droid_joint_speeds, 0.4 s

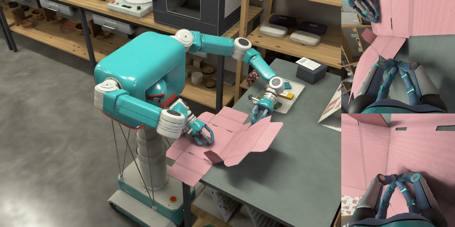R joints 92 18 -104 121 32 -96 -14, 404 -23 15, 77 2 -63, -54 56 -64, 0, tips 0 -7 122, 8 0 120, 0 3 117, -9 0 123. L joints 59 56 -64 73 142 -62 -44, 522 192 36, -6 -86 -51, -69 40 -61, 0, tips 0 6 122, 9 0 122, 0 -6 121, -8 0 123. Torso joints 369. Base. Camera 1015 -1046 1206, -48 59 -65, 80 59 -6

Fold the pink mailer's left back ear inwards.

[0.00, 0.00, 0.00, 0.00, -0.01, 0.00, 0.00, 0.99, 0.000, 0.000, 0.000, 0.000, 0.000, 0.000, 0.000, 0.000, 0.000, 0.000, 0.000, 0.000, -0.01, 0.15, -0.12, 0.49, -0.04, 0.45, 0.24, 1.00, 0.000, 0.000, 0.000, -0.003, 0.000, 0.000, 0.000, 0.000, 0.000, 0.000, 0.000, 0.000, 0.001, 0.000, 0.000, 0.000]
